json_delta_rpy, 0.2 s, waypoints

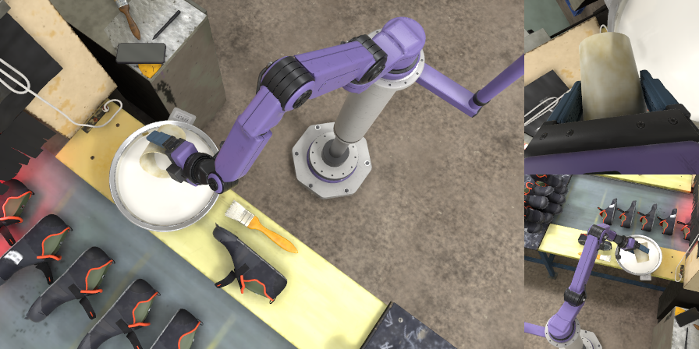R 519 -298 174, 8 -84 -54, 22 55 -81, 83. Camera 598 60 1108, -18 -14 -97, -60 80 -1

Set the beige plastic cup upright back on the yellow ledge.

{"arm": {"position": {"x": -2.1, "y": 2.2, "z": 2.8}, "rotation": {"roll": 0.8, "pitch": -7.4, "yaw": -4.5}, "grip": 0.81}}
